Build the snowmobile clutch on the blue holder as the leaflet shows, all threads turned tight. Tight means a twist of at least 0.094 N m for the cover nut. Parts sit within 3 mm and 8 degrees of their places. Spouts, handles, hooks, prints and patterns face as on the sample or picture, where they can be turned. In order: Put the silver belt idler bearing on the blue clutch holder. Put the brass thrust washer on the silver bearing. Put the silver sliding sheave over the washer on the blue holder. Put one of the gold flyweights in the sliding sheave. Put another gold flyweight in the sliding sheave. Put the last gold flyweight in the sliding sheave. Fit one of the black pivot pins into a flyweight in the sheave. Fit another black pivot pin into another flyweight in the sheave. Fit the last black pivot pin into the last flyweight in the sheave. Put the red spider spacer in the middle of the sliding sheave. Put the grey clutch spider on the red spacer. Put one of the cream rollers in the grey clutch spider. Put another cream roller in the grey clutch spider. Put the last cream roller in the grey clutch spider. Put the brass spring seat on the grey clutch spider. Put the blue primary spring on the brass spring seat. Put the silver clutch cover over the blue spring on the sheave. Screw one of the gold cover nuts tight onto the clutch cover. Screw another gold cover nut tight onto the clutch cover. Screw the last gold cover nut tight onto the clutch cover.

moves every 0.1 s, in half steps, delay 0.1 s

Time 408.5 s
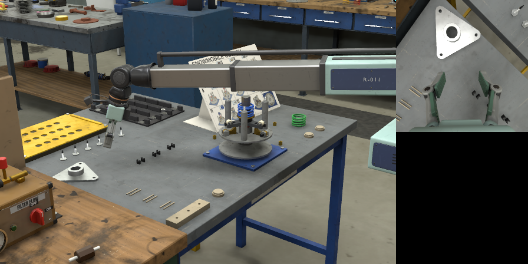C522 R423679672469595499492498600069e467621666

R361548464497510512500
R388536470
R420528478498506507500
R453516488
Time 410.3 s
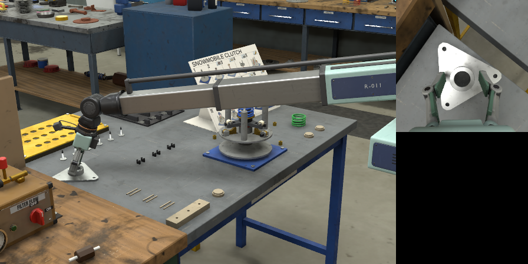C522 R398698665463593499498500600069e443641659

R500504500
hold
hold
R500500500500500500470
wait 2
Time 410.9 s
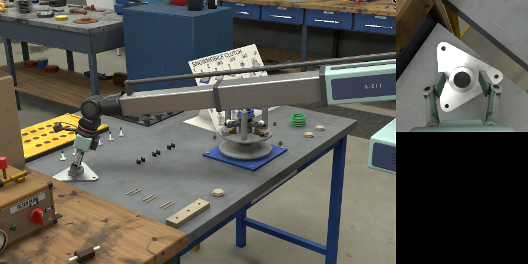C522 R398699665463593499498500600069e443642659

hold
hold
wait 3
R500482500
R500460500
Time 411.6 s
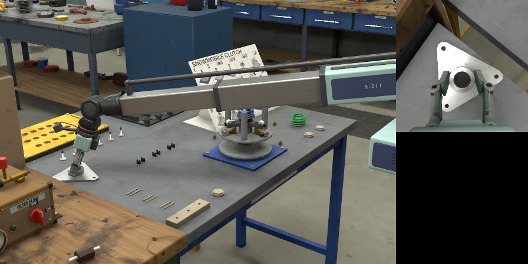C522 R398699665463593499498500600051e443642659

R504428502
R515406503500498500500
R541402511502492499500
R573414519502488499500
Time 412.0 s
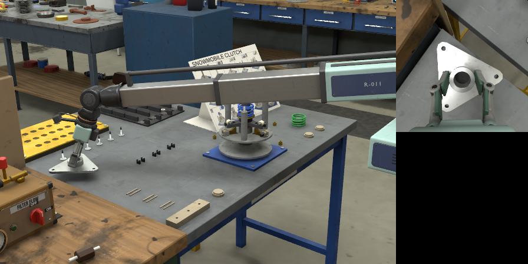C522 R399689665463593499497500600051e444635659

R608422528502482499500
R634432536500478497500
R646434539500474497500
R652436539500474497500
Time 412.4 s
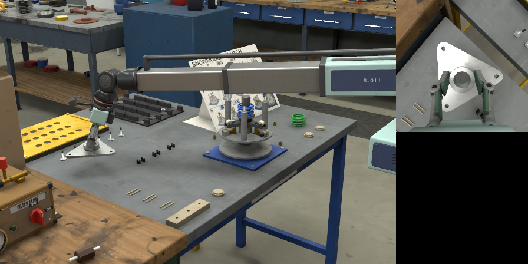C522 R415677669464593496488499599051e457623664

R653438541500474497500
R655438540500474497500
R653438541500472497500
R655440540500472497500
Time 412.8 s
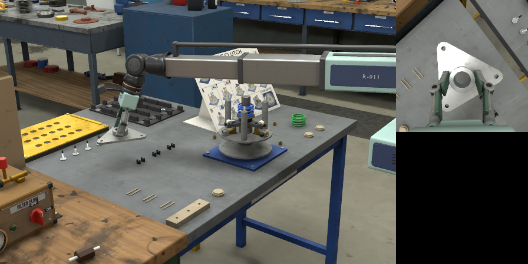C522 R439667676466594491474499596051e479614671

R655442540500472497500
R655442540499474498500
R656444541499474498500
R656446541500474500500
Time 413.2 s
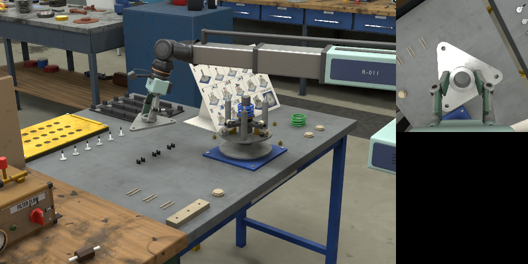C522 R463658682469594487459500591051e501606678

R656448541500472500500
R657450540500472500500
R659454542500472500500
R659456542498472501500
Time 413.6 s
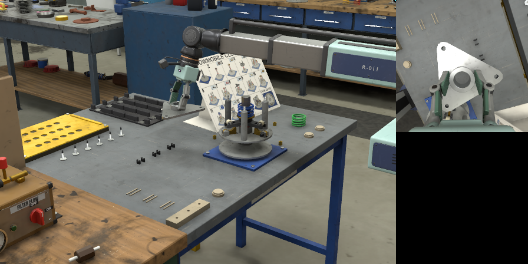C522 R487651688471594482446500584051e523599685

R660460540498472501500
R659464542498472501500
R661468542498472501500
R659474542498472501500
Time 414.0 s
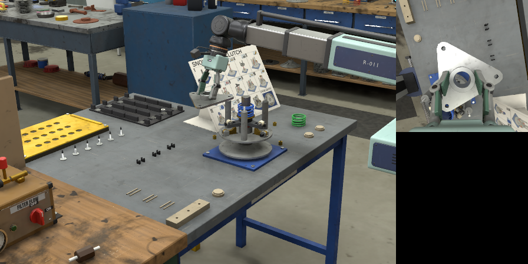C522 R512644695473594477434500575051e545594693

R649484539498474501500
R633492534498478501500
R604498526498482501500
R574502521498488501500
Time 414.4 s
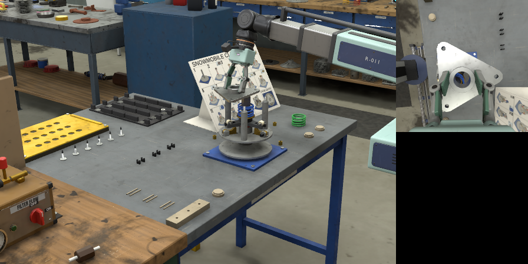C522 R535642701475593473424499566051e565592699

R543502513
R521502507
hold
hold
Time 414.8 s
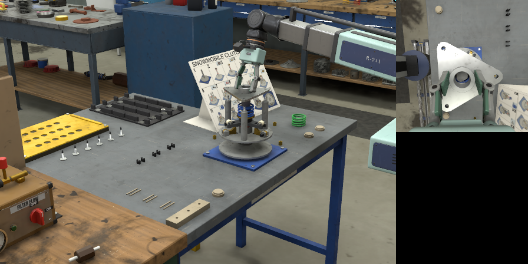C522 R543643703476593471422499562051e573592702

hold
R502506499
R502512499500498500500
R502520499
R500522500
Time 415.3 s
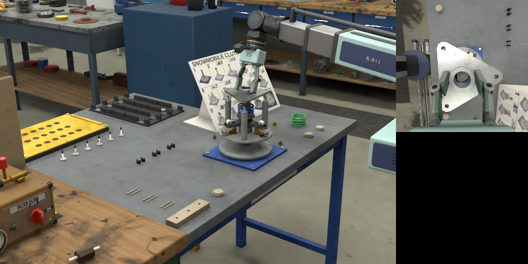C522 R543644703476593471422500562051e574593702

R500522500
R500522500
R500522500
R500522500
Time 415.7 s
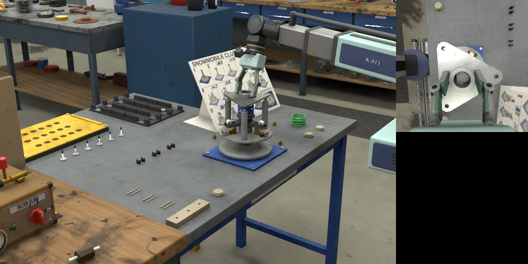C522 R543648703477593471421499562051e573596702

R500522500
R500520500
R500514500
hold
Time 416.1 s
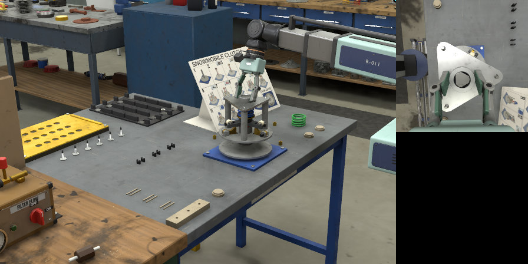C522 R543651703477593471421500562051e573600702

hold
R500502500500500500511
hold
hold
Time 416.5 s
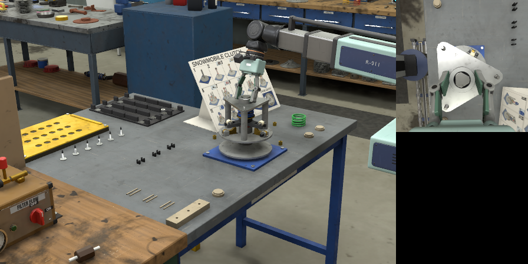C522 R543652703477593471421500562057e573600702

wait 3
R500498500
R504482505
R510466510500498500500
R521456511504488502500
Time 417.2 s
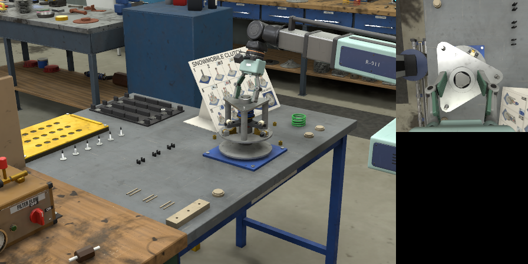C522 R543652703477593471421500562063e573600702

R532458508509476505500
R544466501517456509500
R554478494523436513500
R565488493528416516500
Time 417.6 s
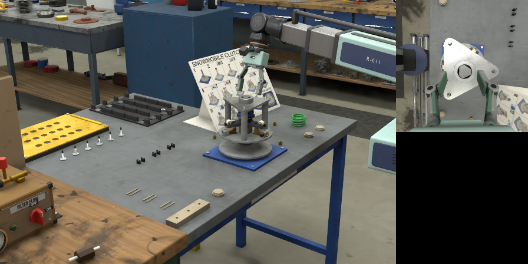C522 R547645705478593472415496553063e577594702

R571498493531400517500
R572508498533390517500
R570518502534384514500
R565530508534382514500
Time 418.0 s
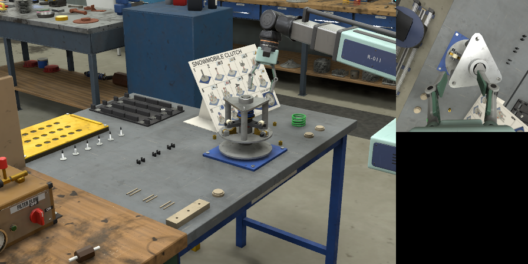C522 R557644704481596477402482506062e584592698

R561540513530380512500
R556552520529378511500
R550562525526378508500
R542574531526378505500
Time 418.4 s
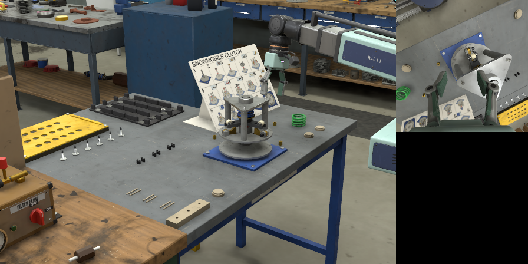C522 R567649705487598484420480443062e591596696

R538584536525378503500
R532596541522378503500
R528604546521378501500
R521612550519382498500
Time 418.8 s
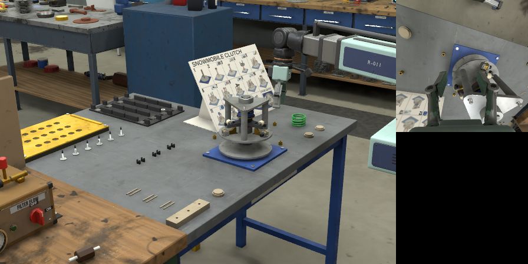C522 R573662710493599490472489405063e593606697

R516612551518388497500
R511604547515402496500
R507592542510418497500
R504572532508438497500
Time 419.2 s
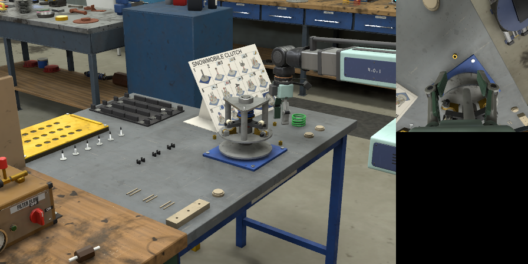C522 R576679718498600497533498405063e593620700

R503552523505456496500
R501530514
hold
hold
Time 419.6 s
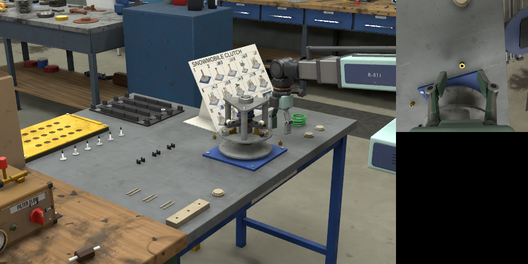C522 R577689723500600499558500419063e592628703

R500500500
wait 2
R500518497500498500464
R502536496
R502552496
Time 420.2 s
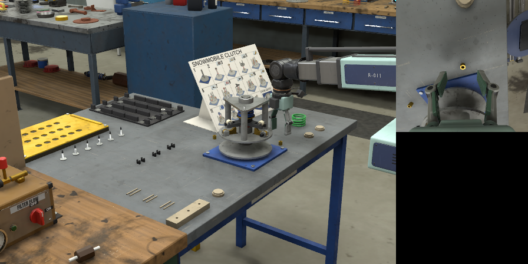C522 R577690723500600500559500420063e592629704

R502554499
R502548499
R500536500
R500524500
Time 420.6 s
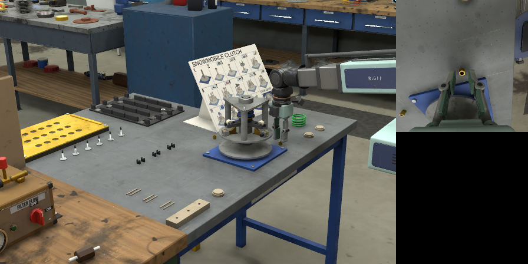C522 R577698722500600500560500420026e592635703

hold
hold
hold
hold
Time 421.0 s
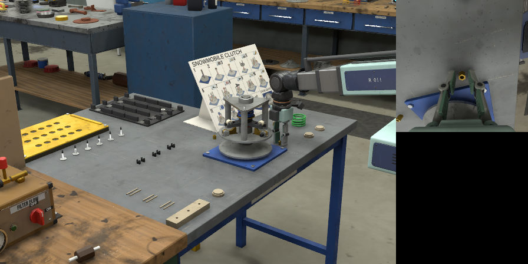C522 R577701722500600500560500420027e592638703

R500500500500500500473
hold
hold
hold
hold
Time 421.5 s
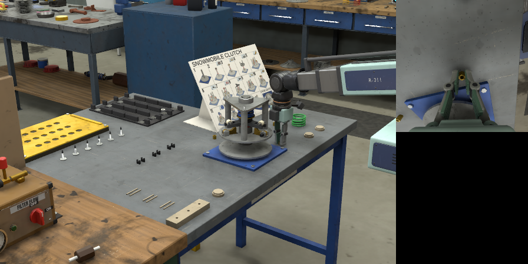C522 R577701722500600500560500420012e592638703

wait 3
R500478500
R500454500
R500422500
R500398500
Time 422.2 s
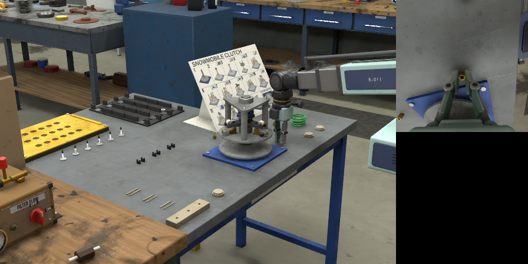C522 R577699723500600500560500420012e592636703

R500378497500498500500
R500370490500494500500
R499380476500482500500
R497396457500468500500
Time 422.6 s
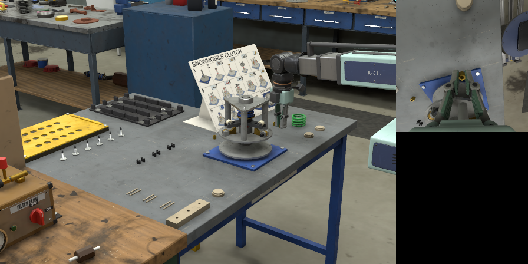C522 R577681722500600500561500421012e592621703

R492410431500450500500
R483416409500432500500
R467416392500410500500
R451416384500392500500
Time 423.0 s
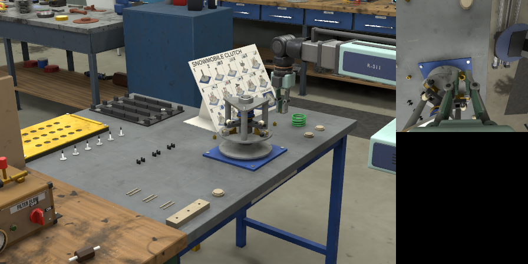C522 R576666713500600500577500436012e592608694

R429422385500380500500
R408432394500374500500
R391446412498374501500
R379460429498380501500
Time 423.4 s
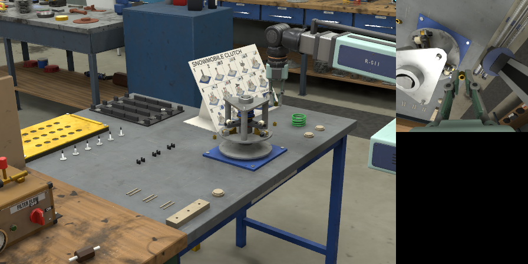C522 R567653696500600501600500491012e585598679

R382476449497394500500
R392486465500412500500
R414494478500434500500
R437498488500454500500
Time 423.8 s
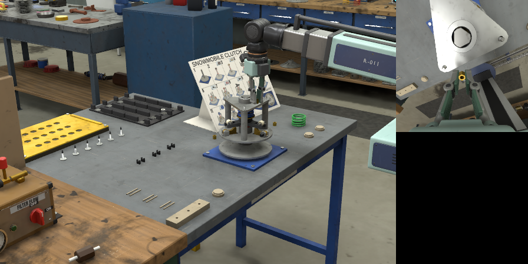C522 R549648686500600500587500549012e569594672

R462500494498472501500
hold
hold
hold
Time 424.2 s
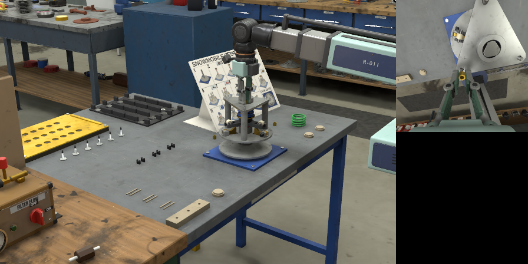C522 R540648685500600500575500566012e562593671

hold
R500504500
R502508499503500500500
R502512499
R502512499
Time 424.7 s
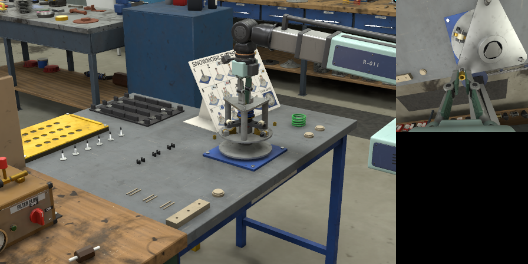C522 R540648685500600500575500566012e562594671

R500510500
R500510500
R500510500
R500508500
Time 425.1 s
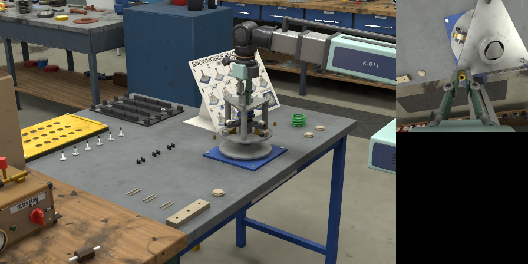C522 R540650684499600501575500566012e562595671

R500506500
R499504498500508500500
R499504498500546500500
R499504498500590500500
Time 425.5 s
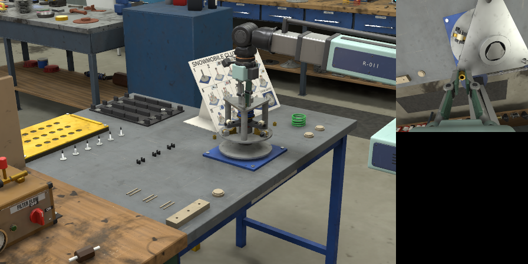C522 R540651684500600501575500566012e562596671

R499504498500628500500
R499504498500646500500
R500504500498652501500
R500504500498654501500
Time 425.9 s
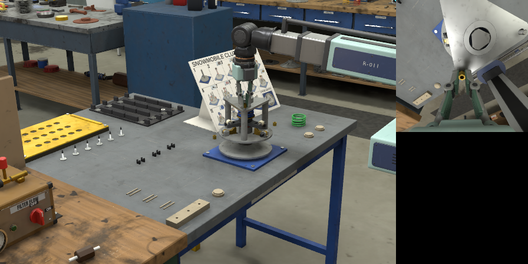C522 R540651684500600501599499517012e561596671

R500504500498656501500
R500504500500656500500
R500504500500656500500
R500504500500654500500
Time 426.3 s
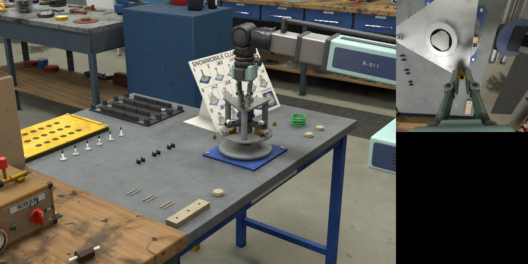C522 R540651684501600501580500439012e561596671

R500504500500654500500
R500504500500656500500
R500504500498656501500
R500504500498656501500
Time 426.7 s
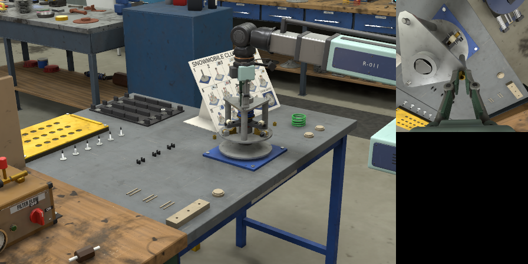C522 R540651685501600500510500400012e561596671

R500504500498656501500
R500504500498656501500
R500504500500656500500
R502504499500654500500
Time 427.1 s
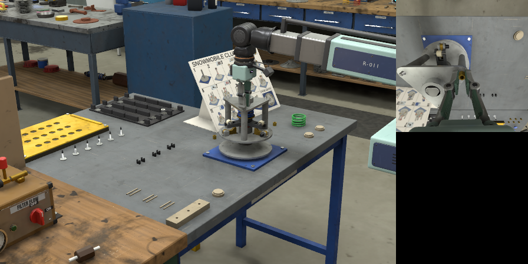C522 R540651685500600499433500426012e561596672

R502504499498654501500
R502504499498654501500
R500504500498656501500
R500504500498656501500
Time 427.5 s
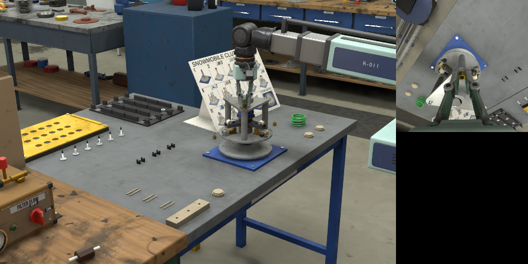C522 R540651685500600499400500498012e562596672

R499504498500656500500
R500504497500656500500
R500504497500656500500
R499504498498656501500
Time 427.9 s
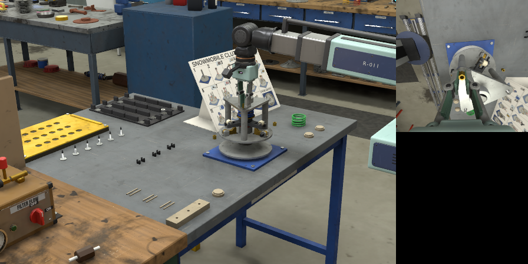C522 R540651685499600500431500573012e562596671

R499504498498656501500
R499504498498648501500
R499504498500608500500
R499504498500564500500
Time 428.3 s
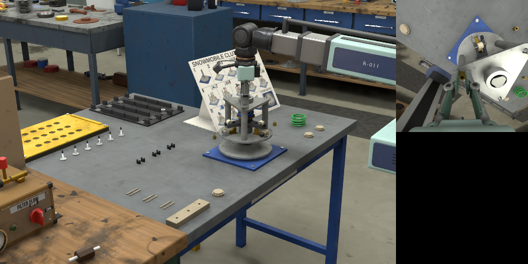C522 R540651685499600500506500600012e562596671

hold
hold
hold
hold
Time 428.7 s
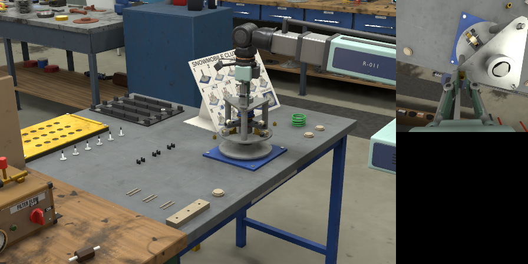C522 R540651684499600501533499594012e562596671

R500500500
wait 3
R500500500500500500510
R500500500500500500508
hold
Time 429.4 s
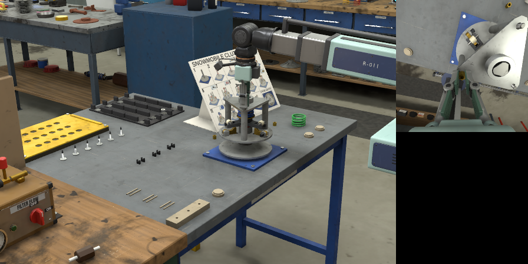C522 R540651685499600501534500594014e562596671

hold
R500500500500496500500
R499500498500462500500
R499500498499414498500
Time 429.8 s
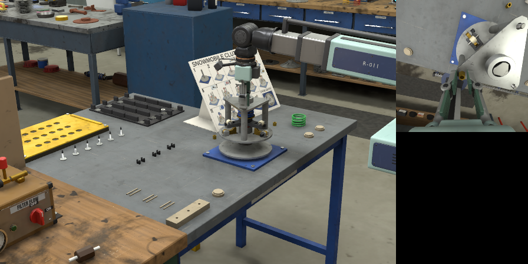C522 R540651685499600501533500594020e562596671

R499502498499372498500
R500502500499350498500
R500500500499342498500
R500500500500338500500
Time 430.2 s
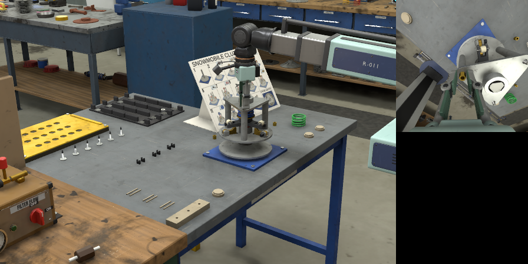C522 R540651684500600500470500595020e562596671

R500500500500338500500
R500500500500336500500
R500500500500338500500
R500500500500338500500
